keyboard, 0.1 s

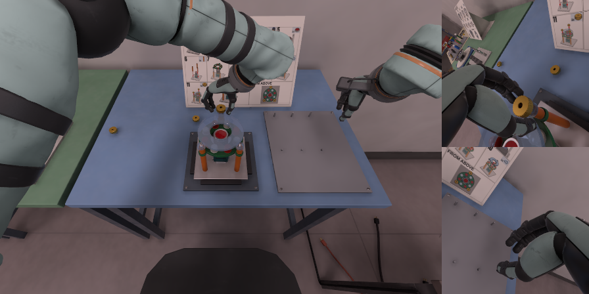R 286 305 316, 0 100 0, 35 0 94, 23, tips 13 22 105, 20 57 105, 5 57 105. L -2 357 379, -1 100 -1, 95 1 -33, 34, tips 13 -16 105, 20 -62 105, 5 -62 105. Base. Head 0 48. Camera 508, 0 82 58, 100 0 0

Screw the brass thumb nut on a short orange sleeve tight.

L> x11
